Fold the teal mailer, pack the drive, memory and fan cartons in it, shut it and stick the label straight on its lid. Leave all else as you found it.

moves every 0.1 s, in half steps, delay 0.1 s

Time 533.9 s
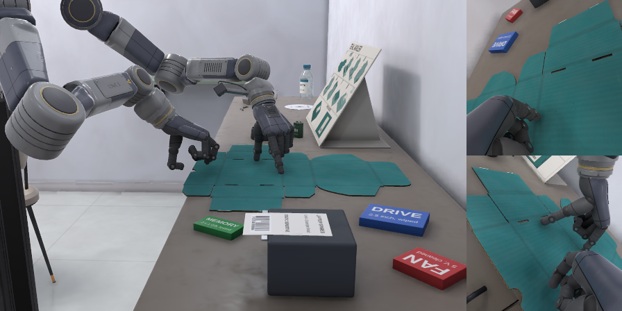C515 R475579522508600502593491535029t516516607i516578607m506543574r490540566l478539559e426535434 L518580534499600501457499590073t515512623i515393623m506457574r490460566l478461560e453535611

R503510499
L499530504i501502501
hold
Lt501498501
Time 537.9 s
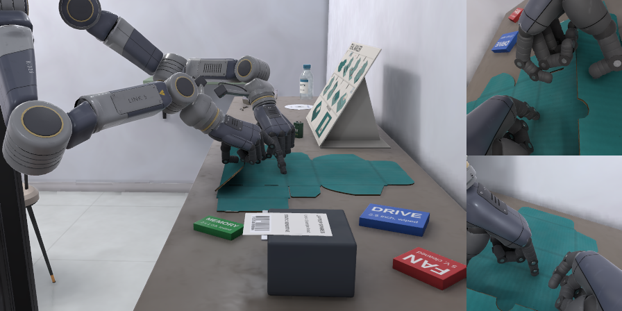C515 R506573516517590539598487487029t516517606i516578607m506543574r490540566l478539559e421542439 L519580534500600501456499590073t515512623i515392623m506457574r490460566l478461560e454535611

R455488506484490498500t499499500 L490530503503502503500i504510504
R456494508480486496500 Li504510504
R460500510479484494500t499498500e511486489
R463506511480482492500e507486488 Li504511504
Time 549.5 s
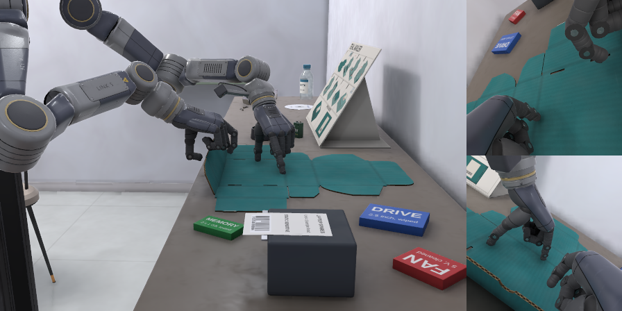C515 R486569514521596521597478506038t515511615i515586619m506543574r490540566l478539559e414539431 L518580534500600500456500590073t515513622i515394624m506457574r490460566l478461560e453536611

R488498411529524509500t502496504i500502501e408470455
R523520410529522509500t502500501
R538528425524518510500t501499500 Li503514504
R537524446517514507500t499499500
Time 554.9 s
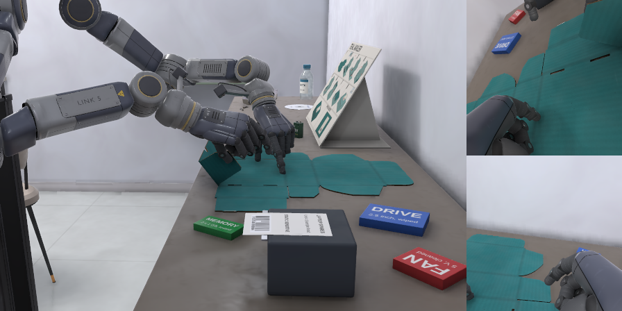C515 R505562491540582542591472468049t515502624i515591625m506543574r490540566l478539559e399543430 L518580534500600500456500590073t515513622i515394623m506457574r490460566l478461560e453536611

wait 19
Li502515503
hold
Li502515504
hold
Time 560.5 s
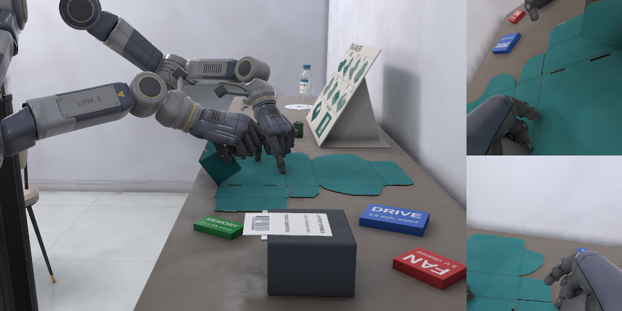C515 R505562491540582542591472468049t515502624i515591625m506543574r490540566l478539559e399543430 L519580534500600500456500590073t515513622i516394623m506457574r490460566l478461560e453536611

Lt501495501
hold
Li502515504
hold
hold
hold
hold
hold
hold
Li501515504
hold
Lt500495501
hold
hold
Lt501495501
hold
hold
hold
hold
hold
Li502514504
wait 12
Li503514503
hold
hold
hold
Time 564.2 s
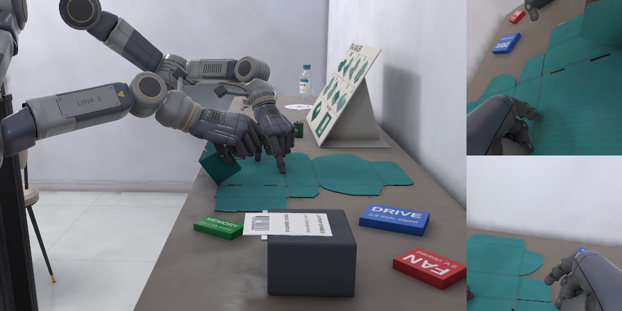C515 R505562491540582542591472468049t515502624i515591625m506543574r490540566l478539559e399543430 L518580534500600500456500590073t515513622i515394623m506457574r490460566l478461560e453536611

Li502515504
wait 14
Li501515504
hold
hold
hold
hold
hold
hold
hold
hold
hold
hold
hold
hold
Li502514504
hold
hold
hold
hold
hold
hold
hold
hold
hold
hold
Lt502495501
hold
hold
hold
hold
hold
hold
hold
hold
hold
hold
hold
Lt502495501i502514504
hold
hold
hold
hold
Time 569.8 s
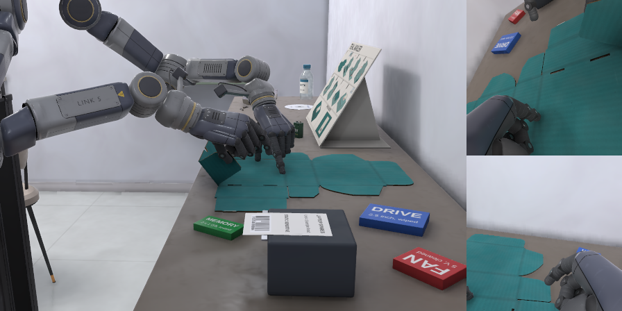C515 R505562491540582542591472468049t515502624i515591625m506543574r490540566l478539559e399543430 L518580534500600500456500590073t515513622i515394624m506457574r490460566l478461560e453536611

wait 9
Lt502495501
Lt503495501
hold
hold
hold
hold
hold
hold
Li502514503
R502504501t500502499i500497496
R511508500494490500500t501507494i501488483
R523512496487478501500t501512485i501489483
R533516494482468502500t501511488i501496495
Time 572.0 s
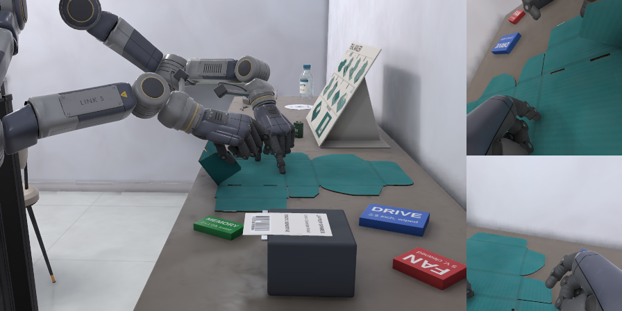C515 R506563491538583541592471474038t516508620i515580614m506543574r490540566l478539559e400542429 L518580534500600500456500590073t516513622i515394623m506457574r490460566l478461560e453536611

R539518494480462501500t499509496i500495500m500500498r500500498l501500499e573386445
R542518493478458502500t499501495i500499498m500500501r500499500l501500500e589360456
R540518492478458502500t499503498i500495497m500500499r500500499l500500499e596346476
R535516492480464501500t500497496i500502497m500500501r500500501l500500501e594344501
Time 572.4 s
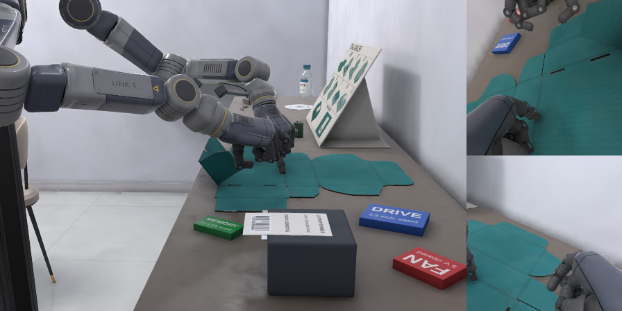C515 R514567489525590536595471507027t516518609i516576609m506543574r490540565l479539559e416519419 L519580534500600500456500590073t516513622i516394623m506457574r490460566l478461560e453536611

R530514495485472500500t500498498i500502499
R529514497485474500500
R533512494483472500500e605346604
R538506491483470500500e584392609
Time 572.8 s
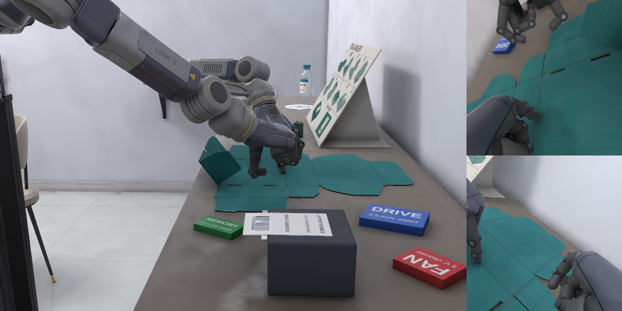C515 R521570487517594529591474533029t516516607i516577608m506543574r490540566l479539560e437486425 L519580534501600500456500590073t516513622i516394623m506457574r490460566l478461560e453536611

R536508495482466502500e552460575 Li501514504
R532516495481464503500e531506540
R533522492480464503500e525524529
R535526492478462502500e533536537
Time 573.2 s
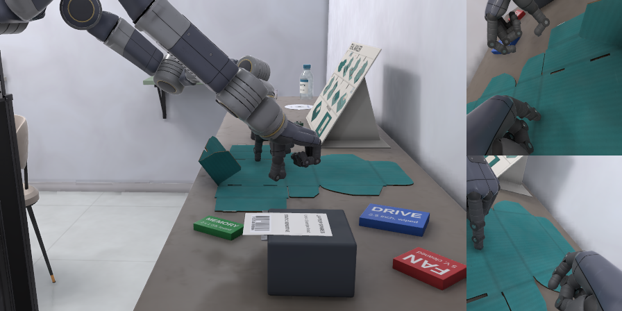C515 R529572485510598519579481559029t516516607i516577608m506543574r490540566l479539560e451475442 L518580534500600500457500590073t516513622i515394624m506457574r490460566l478461560e453536611

R534532496478464502500e528542537
R524542499485474500500e521550528
R515542500491486501500e510544517
R506524500496494500500e505522509
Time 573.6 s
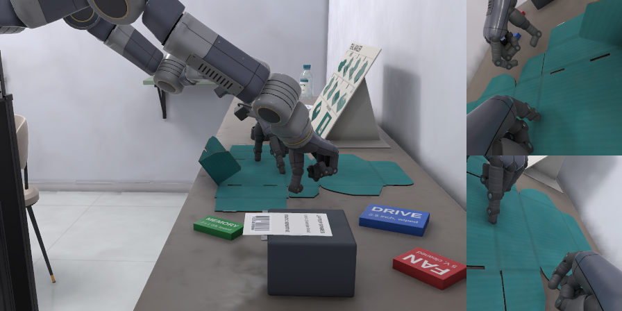C515 R535580484505600507563491577029t516516607i516577608m506543574r490540566l479539560e457485449 L519580534500600500457500590073t516513622i515394624m506457574r490460566l478461560e453536611

R502508501e499502502
Re499494502
hold
hold
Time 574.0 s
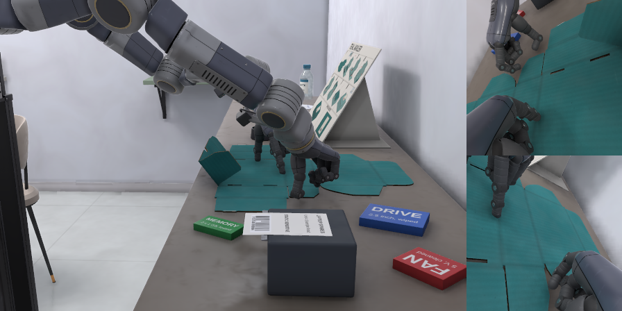C515 R535581484505600506562492578029t516516607i516577608m506543574r490540566l479539560e457489450 L518580534500600500457500590073t516513622i515394624m506457574r490460566l478461560e453536611

hold
hold
hold
hold
hold
hold
hold
hold
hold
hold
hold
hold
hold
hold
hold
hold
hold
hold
Lt503495501
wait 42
R501512503
R502522505
R500518511e501514498
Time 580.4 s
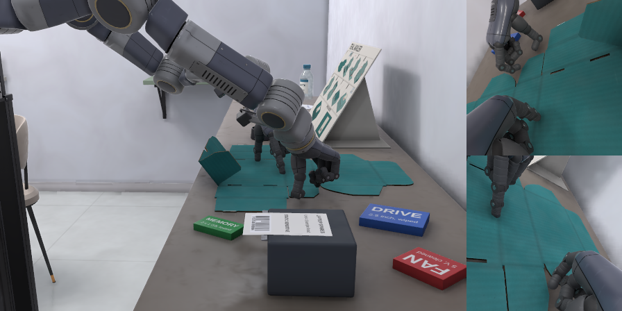C515 R535582484505600506562492578029t516516607i516577608m506543574r490540566l479539560e457489450 L518580534500600500457500590073t516513622i515394624m506457574r490460566l478461560e453536611

R500508515e499506497
R502506518e500504500 Le497506497
R501506520t501500500
R500504515
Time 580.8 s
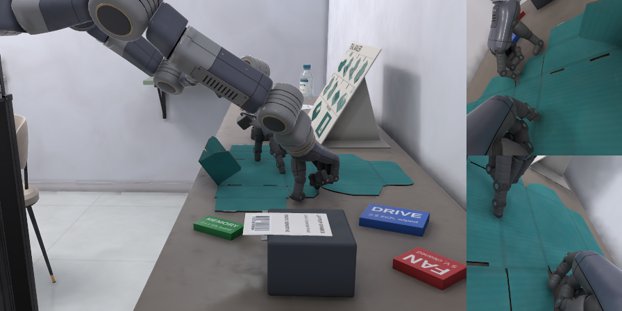C515 R536583487505600506562492578030t515516607i516577608m506543574r490540566l479539560e457492450 L518580534500600500457500590072t516513622i515394624m506457574r490460566l478461560e453536611

R497502512t503501500
R498498510503500499500e496500490 Le498502495
R498494510e494498487
R498492510503500499500t504502499e494498489 Le498504493
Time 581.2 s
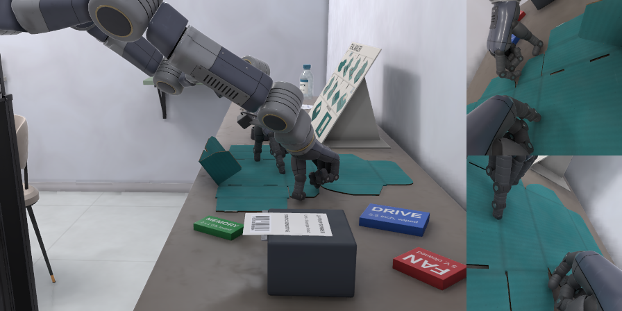C515 R536583487506600506562492578030t514515608i516577608m506543574r490540566l479539560e457492449 L518580534500600500456500590072t517513622i515395624m506457574r490460566l478461560e453536611

R498490510504500500500t505502499
R497486512507500498500t505503498 Lt501495501
R497482514509500495500
R498480516509500495500t505502498e487496478 Li502513503
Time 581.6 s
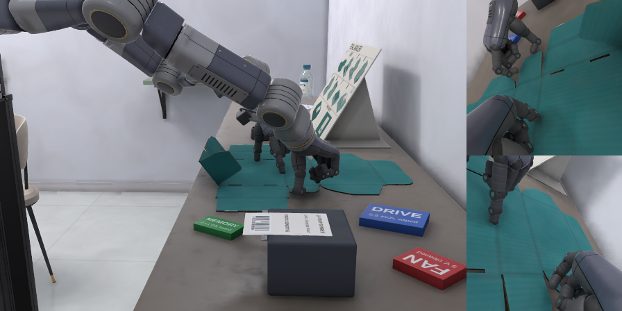C515 R536580487508599508561489578030t514515607i516577608m506543574r490540566l479539560e456492447 L518580534501600500456500590072t517513622i515396624m506457574r490460566l478461560e453537611

R499480519508500497500e488498480 Le503496497
R498482521508500497500t505501499 L492532503
R497484523506500496500 Lt500496501
R497486525508500497500
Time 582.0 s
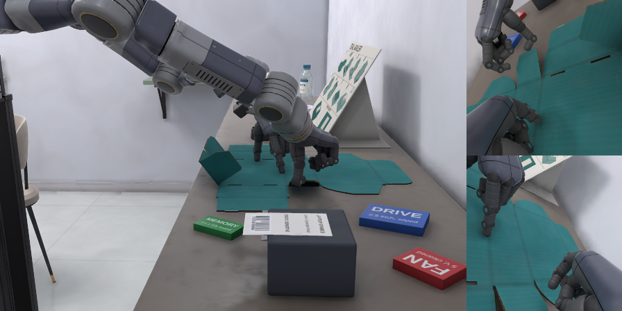C515 R536575489512598513561482577028t516517607i516577608m506543574r490540566l479539560e453491442 L518580534501600499456501590070t517513622i515398625m506457574r490460566l478461560e453536611

R498486527508500497500
R498488527508500497500t504499500
R497492525509500495500 Lt499495501
R497496507507500494500t503498500 Li503510503
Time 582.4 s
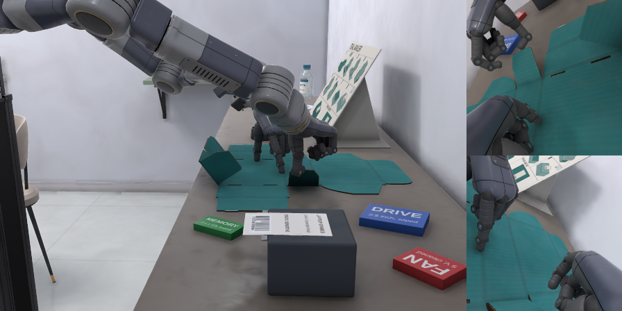C515 R536570493515597518560477576027t517518606i516577608m506543574r490540566l479539560e452490441 L518580534501600499456501590070t517513622i515399625m506457574r490460566l478461560e453536611

R496500490506500496500
R496510473508500497500t501498500
R498520462509500495500t497499500
R498534467506500496500 Li503510502
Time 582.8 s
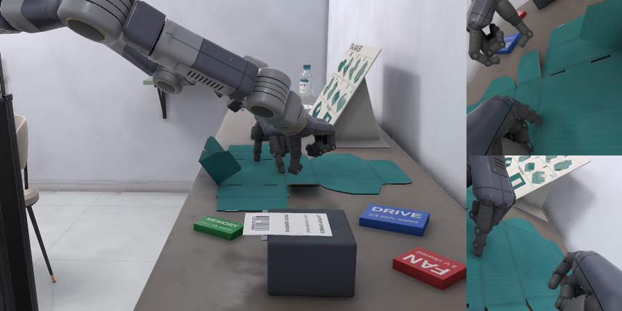C515 R536569491518596523559471575029t520516607i516577608m506543574r490540566l479539560e449493437 L518580534501600500456501590070t517512622i515398625m506457574r490460566l478461560e453536611

R499542476503500497500t497500500 Lt498496500
R500540483503500497500 Li503509502
R501532487
R501518492 Li503511503
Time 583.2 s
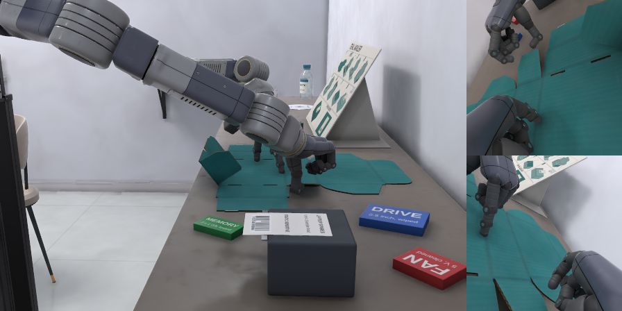C515 R535577485521594526558466574029t516516607i516577608m506543574r490540566l479539560e446502435 L518580534501600499456501590070t517512622i515398624m506457574r490460566l478461560e453536611

hold
Lt497496501
hold
R500504500
hold
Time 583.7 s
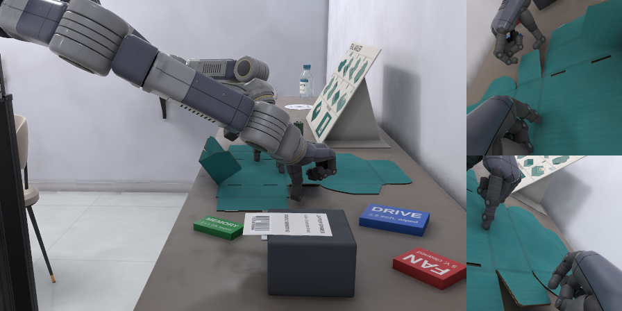C515 R535579484521594527558466574029t516516607i516577608m506543574r490540566l479539560e446504435 L518580534501600499456501590070t517513622i515398625m506457574r490460566l478461560e453536611

hold
hold
Lt496495500
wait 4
Li504511503
Lt496496501
hold
hold
Lt495495501
hold
hold
Li503510502
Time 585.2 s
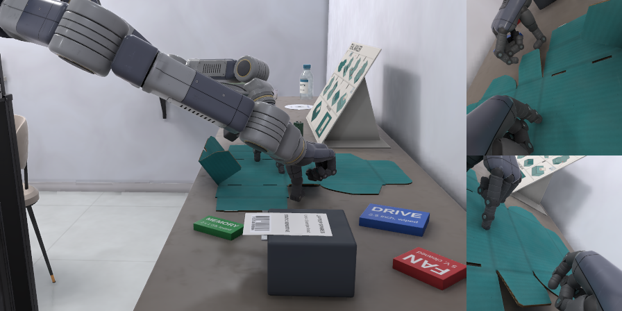C515 R535579484521594527558466574029t516516607i516577608m506543574r490540566l479539560e446504435 L518580534501600499455501589070t516512622i516398625m506457574r490460566l478461560e453536611

hold
hold
Lt495496500i503511503
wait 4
Lt494495501
hold
hold
hold
Lt494495500
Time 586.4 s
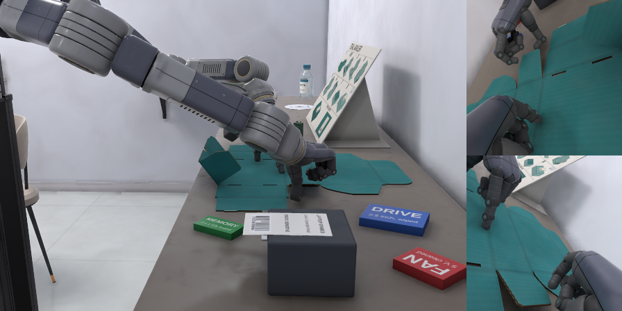C515 R535579484521594527558466574029t516516607i516577608m506543574r490540566l479539560e446504435 L518580534501600499455501589070t515512622i515398625m506457574r490460566l478461560e453536611

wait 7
Lt495496501
hold
hold
hold
Lt496495500
hold
Lt496496500
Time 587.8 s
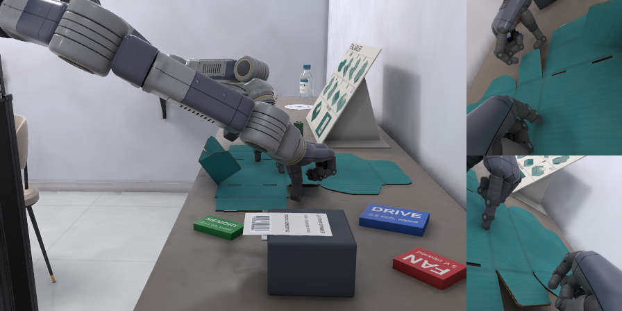C515 R535579484521594527558466574029t516516607i516577608m506543574r490540566l479539560e446504435 L518579534501600499455501589069t515511622i515398625m506457574r490460566l478461560e453536611

hold
Lt496496501
hold
hold
Li502510502
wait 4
Lt497496500
Li503511503
hold
hold
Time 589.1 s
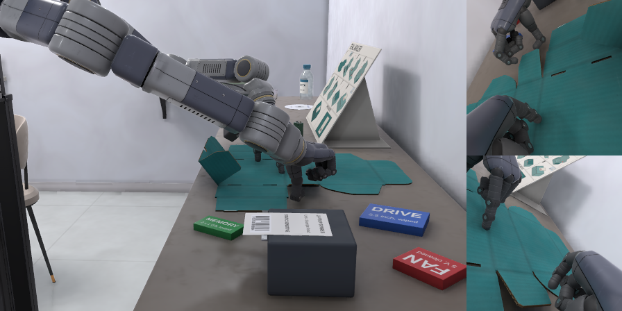C515 R535579484521594527558466574029t516516607i516577608m506543574r490540566l479539560e446504435 L518579534501600500456501590069t515511622i515398625m506457574r490460566l478461560e453536611

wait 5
R503504514 Lt497496501
R505506530
R505504541500498500500
R506496545497498501500
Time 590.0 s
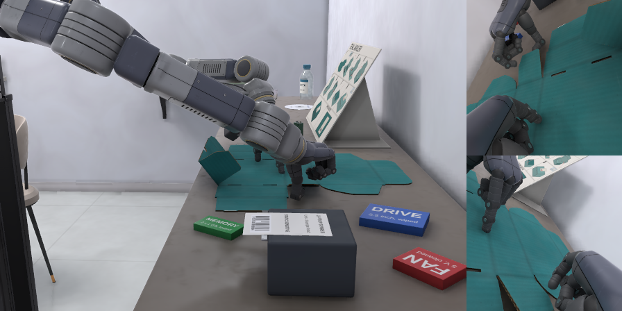C515 R536579487521594527558466574029t516516607i516577608m506543574r490540566l479539560e447504436 L518579534501600499456501590069t515512622i515398625m506457574r490460566l478461560e453536611

R507480542493498506500
R504466534488500508500
R503466540486500509500
R503476546485500511500 Li503510502
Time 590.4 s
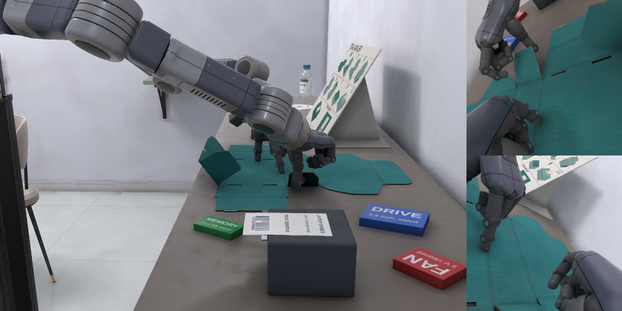C515 R536575496518596522558472576029t516516607i516577608m506543574r490540566l479539560e451497440 L518579534501600499456501590069t515511622i515398625m506457574r490460566l478461560e453536611

R505486553487500512500 Lt498496500
R504496555487500510500
R505508553t501500500e518488542
R504518549497500501500e513508531 Li503511503
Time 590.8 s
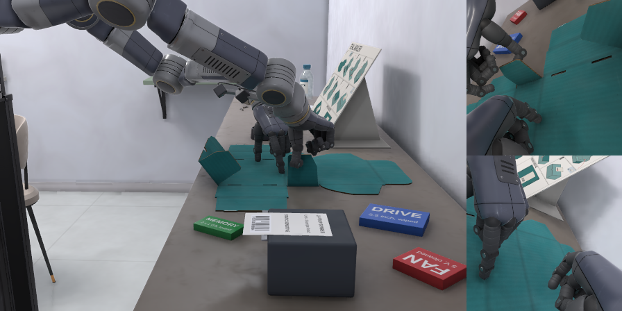C515 R537571506510599512560485578029t515516607i516577608m506543574r490540566l479539560e458487451 L518579534501600500456501590069t515511622i515398624m506457574r490460566l478461560e453536611

R502528544499500502500
R502536538
R502538529
R502530516
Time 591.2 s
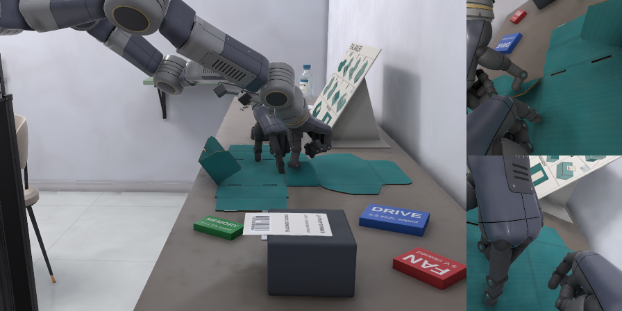C515 R537576516508599511560487579030t516516607i516577608m506543574r490540566l479539560e461490459 L518580534500600500456501590069t515511622i515397625m506457574r490460566l478461560e453536611

R500504500t500501500
R500482485
R500470468
R498468456
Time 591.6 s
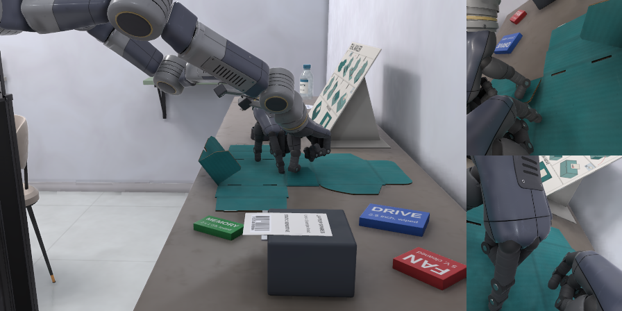C515 R537577517509599511560486579029t516517607i516577608m506543574r490540566l479539560e461491459 L518580534500600500456500590069t515511622i516397625m506457574r490460566l478461560e453536611

R497474447503500499500
R499484444503500497500t500499500
R498494450506500496500
R498500461509500495500
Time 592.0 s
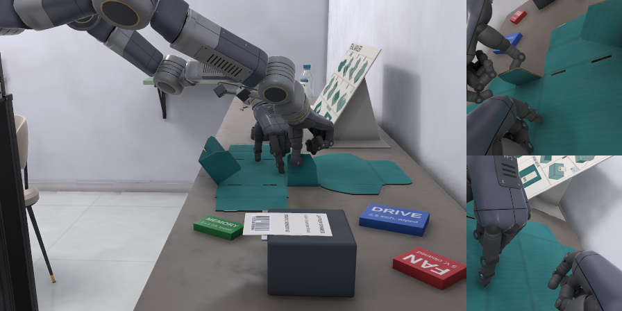C515 R537571506510599512560485578029t516517607i516577608m506543574r490540566l479539560e457487450 L518580534500600500456500590069t515511622i516397625m506457574r490460566l478461560e453536611

R500504478506500496500
R500502494
hold
hold
